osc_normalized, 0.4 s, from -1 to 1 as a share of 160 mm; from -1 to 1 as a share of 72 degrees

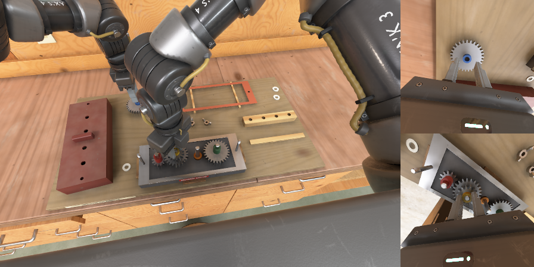R 374 21 105, 0 0 -100, 73 -68 0, 21. L 636 148 89, 0 0 -100, -100 -1 0, 35. Base. Head -9 57. Camera 120 -11 568, 54 -9 -84, -16 -99 0

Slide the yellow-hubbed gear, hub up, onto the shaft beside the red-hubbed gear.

[0.000, -0.006, -0.030, 0.000, 0.000, 0.000, 1.00, 0.000, 0.000, 0.000, 0.000, 0.000, 0.000, 0.37, 0.000, 0.000, 0.000, 0.000, 0.000]
